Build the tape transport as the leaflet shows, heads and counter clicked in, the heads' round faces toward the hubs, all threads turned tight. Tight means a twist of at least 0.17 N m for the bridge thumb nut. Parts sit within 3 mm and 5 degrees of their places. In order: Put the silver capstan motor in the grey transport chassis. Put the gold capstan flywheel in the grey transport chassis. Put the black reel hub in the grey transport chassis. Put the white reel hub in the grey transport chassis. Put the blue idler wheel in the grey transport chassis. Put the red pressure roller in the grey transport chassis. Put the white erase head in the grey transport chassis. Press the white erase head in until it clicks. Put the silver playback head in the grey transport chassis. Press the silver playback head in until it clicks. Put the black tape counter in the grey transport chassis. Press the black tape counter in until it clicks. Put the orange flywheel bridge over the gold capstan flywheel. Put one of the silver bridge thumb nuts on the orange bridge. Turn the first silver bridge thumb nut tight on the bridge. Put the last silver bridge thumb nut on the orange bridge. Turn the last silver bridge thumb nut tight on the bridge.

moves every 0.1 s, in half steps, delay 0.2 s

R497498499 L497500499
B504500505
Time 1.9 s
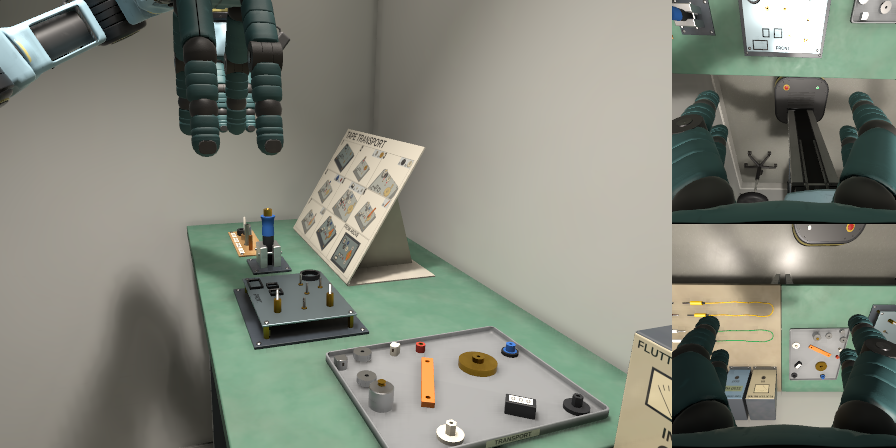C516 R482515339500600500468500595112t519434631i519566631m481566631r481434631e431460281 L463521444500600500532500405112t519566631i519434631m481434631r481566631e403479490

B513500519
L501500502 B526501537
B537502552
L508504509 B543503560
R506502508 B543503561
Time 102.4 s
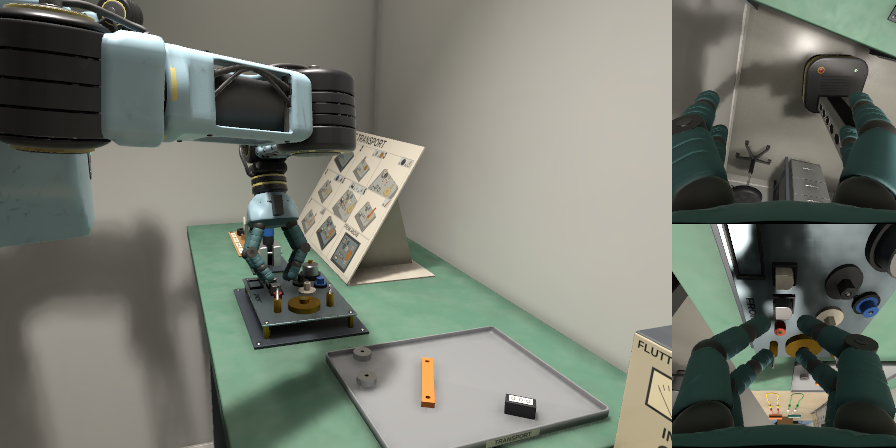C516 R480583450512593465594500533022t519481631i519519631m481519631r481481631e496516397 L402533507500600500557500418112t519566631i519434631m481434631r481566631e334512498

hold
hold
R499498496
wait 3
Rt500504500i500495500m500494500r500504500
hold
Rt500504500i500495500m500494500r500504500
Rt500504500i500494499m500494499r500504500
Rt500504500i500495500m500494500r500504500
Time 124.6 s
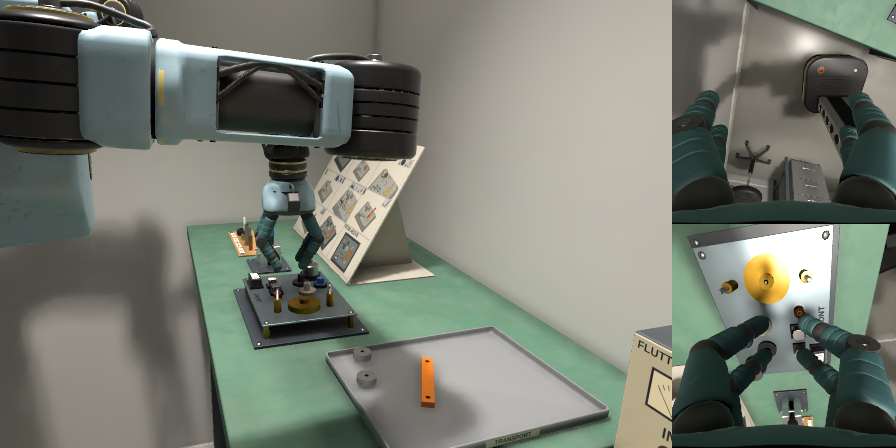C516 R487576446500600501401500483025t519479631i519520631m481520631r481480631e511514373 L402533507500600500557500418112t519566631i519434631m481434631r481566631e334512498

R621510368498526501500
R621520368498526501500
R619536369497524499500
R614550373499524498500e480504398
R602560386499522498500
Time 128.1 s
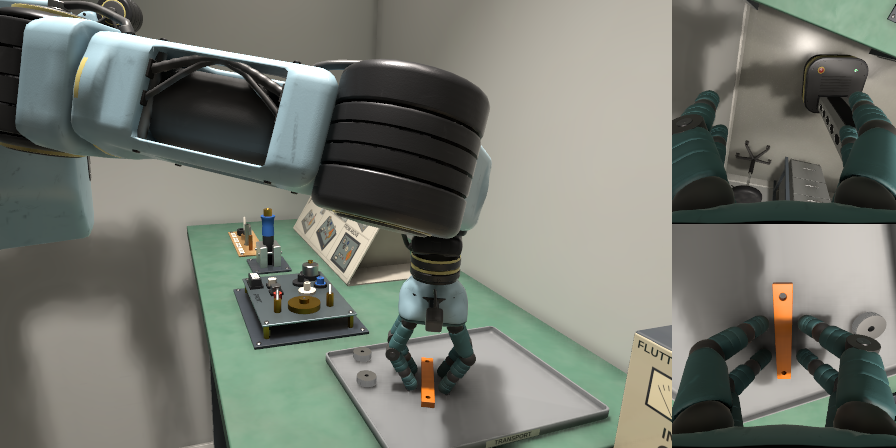C516 R533597395500600500401500517025t519479631i519520631m481520631r481479631e511518326 L402533507500600500557500418112t519566631i519434631m481434631r481566631e334512499

hold
Rt500504500
Rt500504500i500496500m500496500r500504500
Rt500504500i500496500m500496500r500504500
Rt500504500i500496500m500496500r500504500
Rt500502500i500496500m500496500r500504500
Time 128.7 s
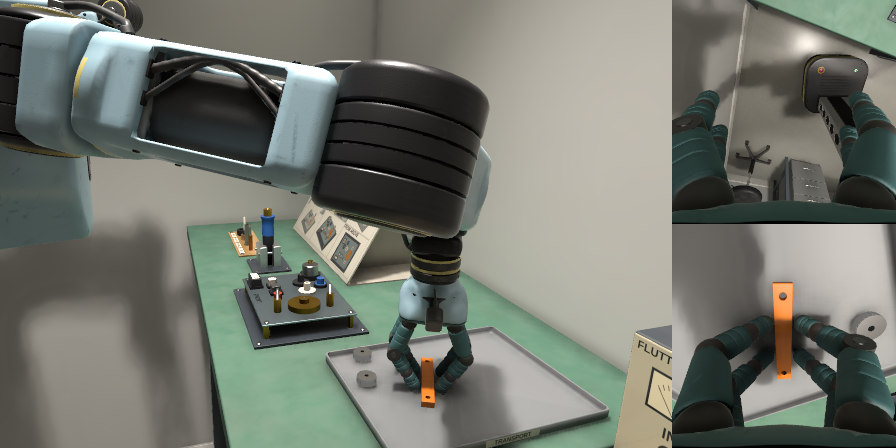C516 R533597395500600500401500517017t519484631i519517631m481517631r481482631e511518326 L402533507500600500557500418112t519566631i519434631m481434631r481566631e334512499

Rt500499500i500501500m500501500r500505500
Rt500502499i500496499m500496499r500504499
R501506497t500506498i500491497m500491497r500508497
Rt500509497i500486495m500487495r500512495
Rr500512495
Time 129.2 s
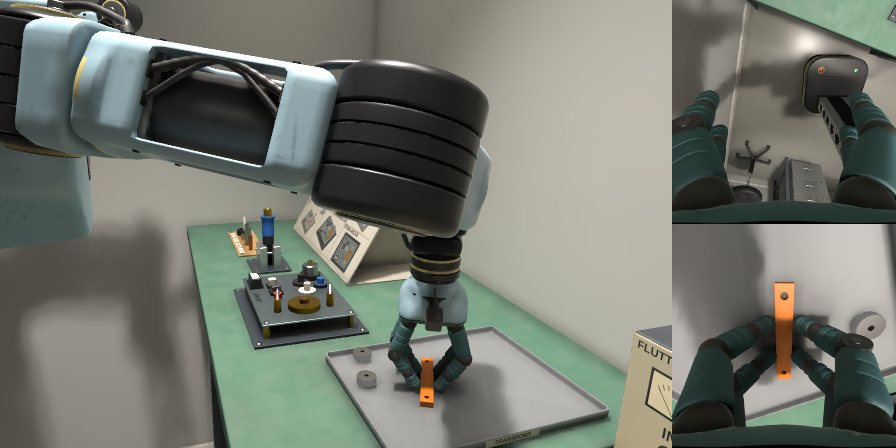C516 R533597395500600500401500517014t519485631i519515631m481515631r481485631e511518326 L402533507500600500557500418112t519566631i519434631m481434631r481566631e334512499

R496498501500496500500i500488495
R492488506500488500500
R479466519500470500500
R466436535500450500500
R446412553500426500500
R430402568500404500500e516466542
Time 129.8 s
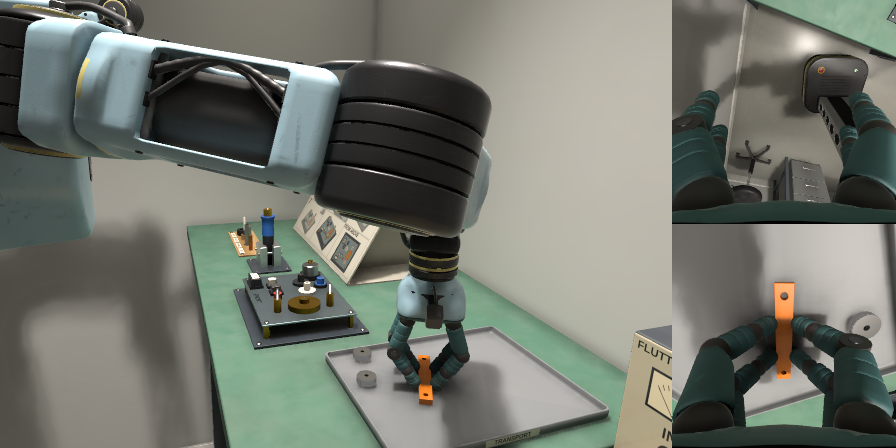C516 R532595396500600500401500511011t519487631i519514631m481513631r481486630e511517326 L402533507500600500557500418112t519566631i519434631m481434631r481566631e334513499

R418414582498386501500
R412436588498376501500
R407460591499370503500
R406480592501368502500
R406490592501370502500
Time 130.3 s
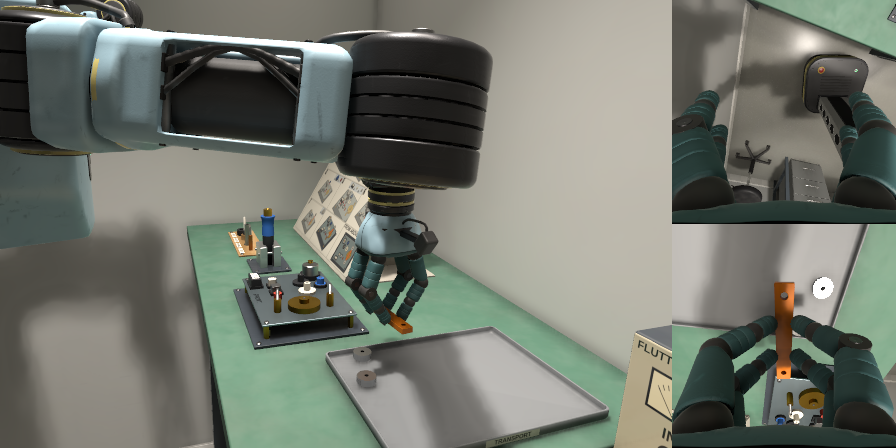C516 R519578410500600500415500448011t519487631i519514631m481513631r481486630e514512335 L402533507500600500557500418112t519566631i519434631m481434631r481566631e334512499

R406496590501372502500
R413502582501380502500
R425506572501394502500e491500588
R441512556503418501500
R459516540503442501500
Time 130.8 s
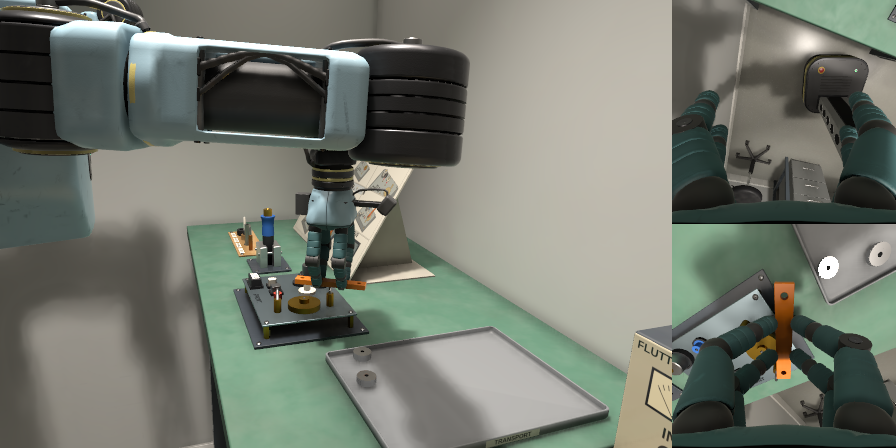C516 R500576429500600499488499401011t519487631i519514631m481513631r481486630e515512355 L402533507500600500557500418112t519566631i519434631m481434631r481566631e334512498

R474516522503464501500
hold
hold
hold
hold
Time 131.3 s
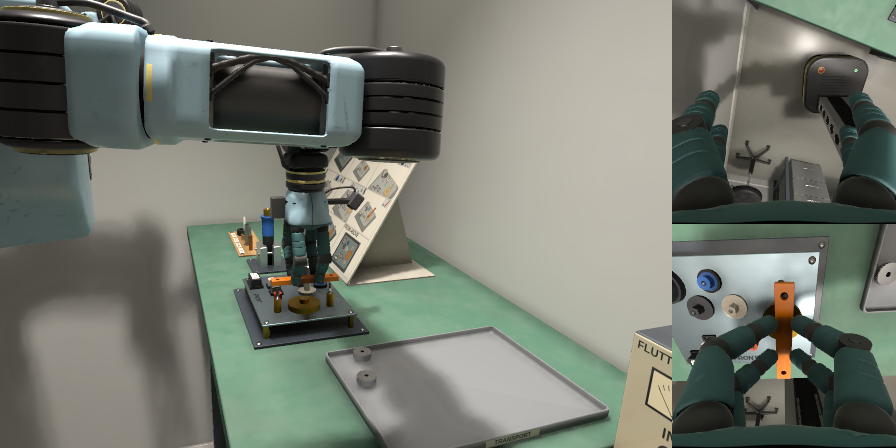C516 R492579438500600500529500404011t519487631i519514631m481513631r481486630e514513365 L402533507500600500557500418112t519566631i519434631m481434631r481566631e334512498

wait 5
R501498497500498500500
R501498497500496500500
R501500497
R499504498
R499508498500498500500
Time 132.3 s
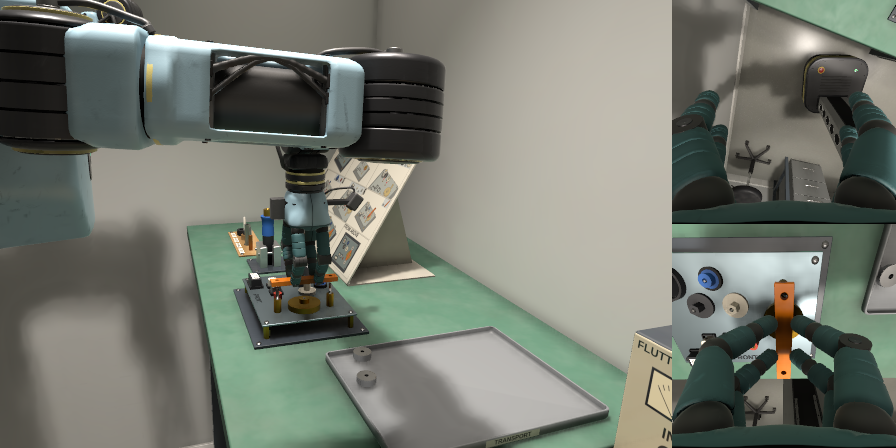C516 R492579438500600500531500405011t519487631i519514631m481513631r481486630e514513365 L402533507500600500557500418112t519566631i519434631m481434631r481566631e334512498

R499510498
R501510497
R501512497
R501512497
R499512498
